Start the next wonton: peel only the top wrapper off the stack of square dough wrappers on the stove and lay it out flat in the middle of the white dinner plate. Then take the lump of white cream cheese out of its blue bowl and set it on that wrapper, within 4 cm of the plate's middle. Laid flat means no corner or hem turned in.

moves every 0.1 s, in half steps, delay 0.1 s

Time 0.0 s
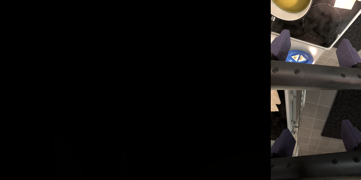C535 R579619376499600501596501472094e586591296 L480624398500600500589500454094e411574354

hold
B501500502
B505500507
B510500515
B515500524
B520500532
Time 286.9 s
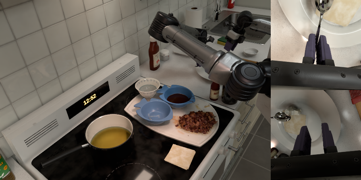C535 R617665563470595509580520557025e700638520 L575675545517598508545500411007e520592485

L504504491
L503504492
L502502494
hold
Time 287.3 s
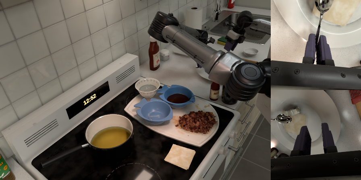C535 R617665563470595509580520557025e700638520 L575676543517598508545500411007e520592485

L500500500
hold
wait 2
L502500494
L505498489
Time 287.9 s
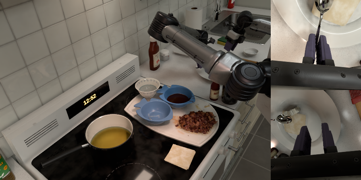C535 R617665563470595509580520557025e700638520 L576676543517598508545500411007e520592485

L506498485
L506498485
L505498486
L506498487
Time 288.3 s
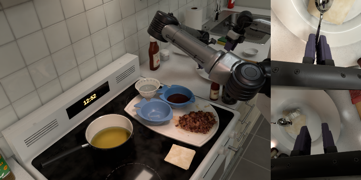C535 R617665563470595509580520557025e700638520 L577676540517598508545500411007e519591484

hold
hold
L500500500
hold
hold
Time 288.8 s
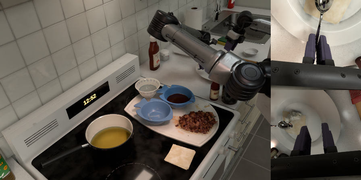C535 R617665563470595509580520557025e700638520 L577676539517598508545500411007e519590484

L500496500
L500492500
L500488500
L501488498
L501488498
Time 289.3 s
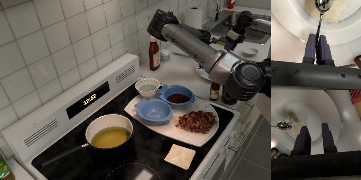C535 R617665563470595509580520557025e700638520 L577674538517598508545500411007e519589483

L500490500
hold
hold
hold
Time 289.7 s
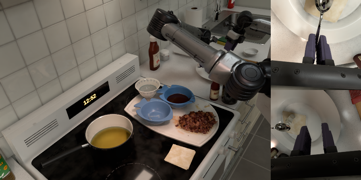C535 R617665563470595509580520557025e700638520 L577672538517598508545500411007e519589483

hold
hold
hold
hold
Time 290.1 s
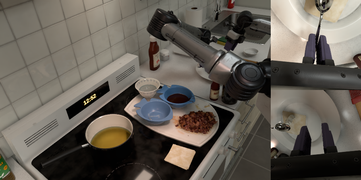C535 R617665563470595509580520557025e700638520 L577672538517598508545500411007e519589483

hold
hold
hold
hold
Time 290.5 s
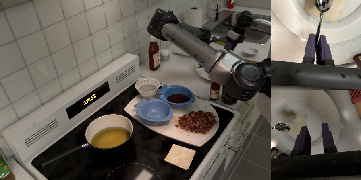C535 R617665563470595509580520557025e700638520 L577673538517598508545500411007e519589483

hold
hold
hold
hold
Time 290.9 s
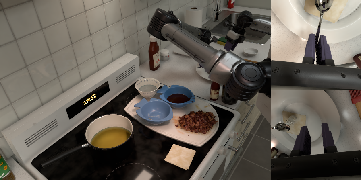C535 R617665563470595509580520557025e700638520 L577673538517598508545500411007e519589483

hold
hold
hold
hold
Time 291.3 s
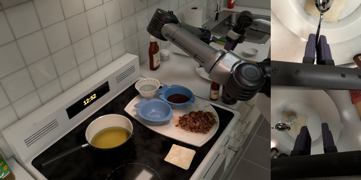C535 R617665563470595509580520557025e700638520 L577673538517598508545500411007e519589483

hold
hold
hold
hold
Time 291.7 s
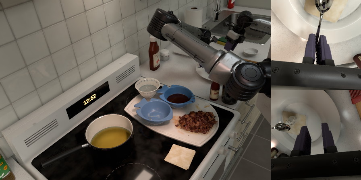C535 R617665563470595509580520557025e700638520 L577673538517598508545500411007e519589483

hold
hold
hold
hold
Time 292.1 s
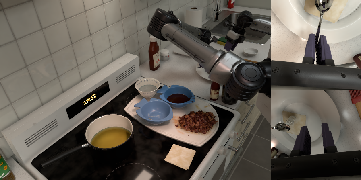C535 R617665563470595509580520557025e700638520 L577673538517598508545500411007e519589483

hold
hold
hold
hold
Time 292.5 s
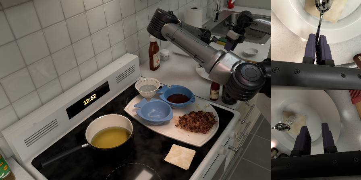C535 R617665563470595509580520557025e700638520 L577673538517598508545500411007e519589483

hold
hold
hold
hold
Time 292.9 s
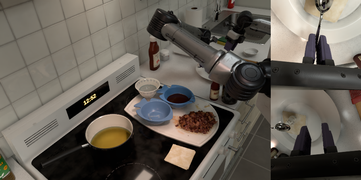C535 R617665563470595509580520557025e700638520 L577673538517598508545500411007e519589483

hold
hold
hold
hold
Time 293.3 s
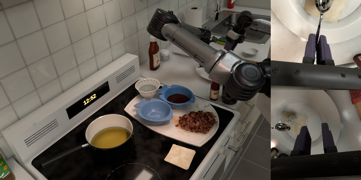C535 R617665563470595509580520557025e700638520 L577673538517598508545500411007e519589483

hold
hold
R511500498 L508500498
R522500496 L518500495
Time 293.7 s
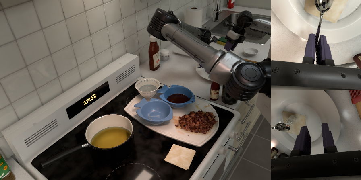C535 R617665563470595509580520557025e701638520 L578673538517598508545500411007e519589483

R531500494 L523500494
R529500493 L522500496500498500500
R528500495 L519500496
R528500495 L519500496501498498500
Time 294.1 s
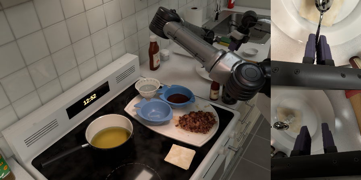C535 R623665562470595509580520557025e707639520 L582673537517598508546500411007e522587485

R528500495 L522502496
R523500494 L522502496
R514500497 L521500495500498500500
L518500495
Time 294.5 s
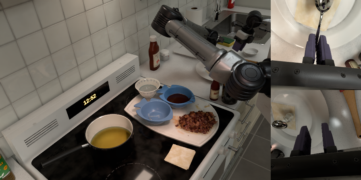C535 R628665561470595509580520557025e711640519 L587673536517598509547500412007e525586487

L514500497e505504506
L510502500
L508502498
L508502498
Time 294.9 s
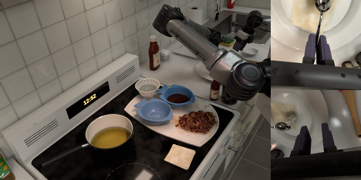C535 R628665561470595509580520557025e711640519 L589673536517598509547500412007e526587488

L506504499
L503508499
L502508501
L500508500
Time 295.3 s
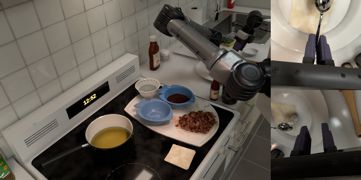C535 R628665561470595509580520557025e711640519 L590674536517598509547500412007e527587489

L498508499
L494506498
L492504497
L492504497
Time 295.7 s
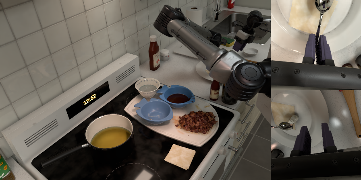C535 R628665561470595509580520557025e711640519 L589676535517598509547500412007e526588488

L496502499
hold
hold
hold
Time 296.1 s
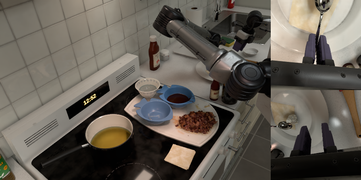C535 R628665561470595509580520557025e711640519 L589676535517598509547500412007e526588488

hold
L500496500
L500494500
L500492500
L498492499
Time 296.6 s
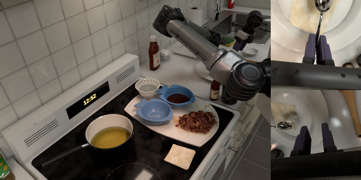C535 R628665561470595509580520557025e711640519 L589675535517598509547500412007e526587488

L498490499
L500490500
L500490500
L500492500
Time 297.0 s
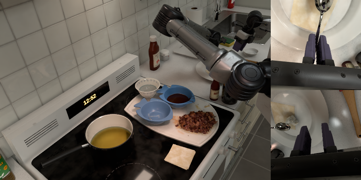C535 R628665561470595509580520557025e711640519 L588673535517598509547500412007e525586487

L500492500
L500492500
hold
hold
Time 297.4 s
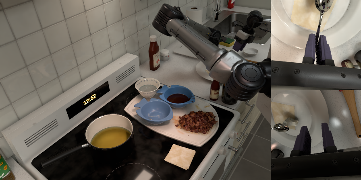C535 R628665561470595509580520557025e711640519 L588672535517598509547500412007e525586487

hold
hold
hold
hold
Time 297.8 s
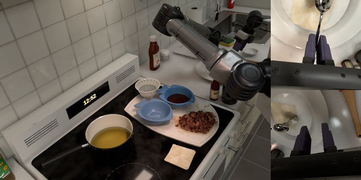C535 R628665561470595509580520557025e711640519 L588672535517598509547500412007e525586487

hold
hold
hold
hold
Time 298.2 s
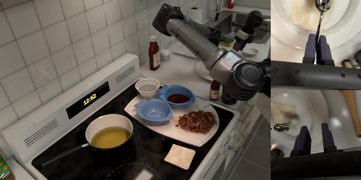C535 R628665561470595509580520557025e711640519 L588672535517598509547500412007e525586487

hold
hold
hold
hold
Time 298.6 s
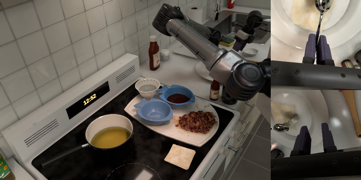C535 R628665561470595509580520557025e711640519 L588672535517598509547500412007e525586487

hold
hold
hold
hold
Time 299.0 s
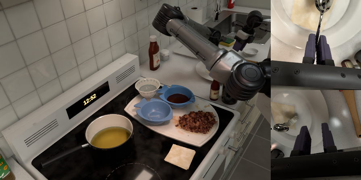C535 R628665561470595509580520557025e711640519 L588672535517598509547500412007e525586487

hold
hold
hold
hold
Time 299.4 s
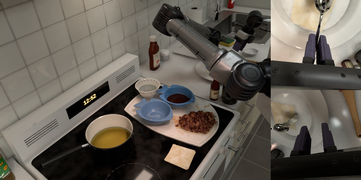C535 R628665561470595509580520557025e711640519 L588672535517598509547500412007e525586487

hold
hold
hold
hold
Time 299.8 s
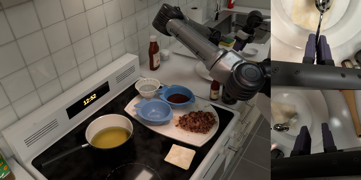C535 R628665561470595509580520557025e711640519 L588672535517598509547500412007e525586487

hold
hold
hold
hold
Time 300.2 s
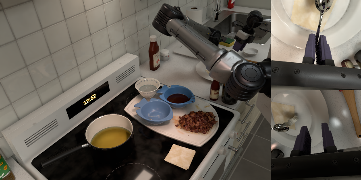C535 R628665561470595509580520557025e711640519 L588672535517598509547500412007e525586487

hold
hold
hold
hold
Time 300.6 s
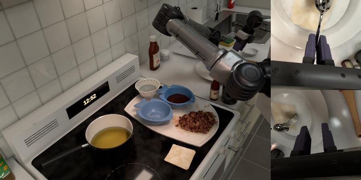C535 R628665561470595509580520557025e711640519 L588672535517598509547500412007e525586487

hold
hold
hold
hold
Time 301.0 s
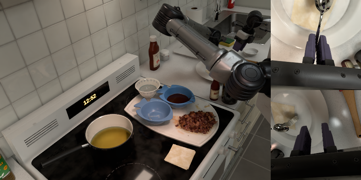C535 R628665561470595509580520557025e711640519 L588672535517598509547500412007e525586487

hold
hold
hold
hold
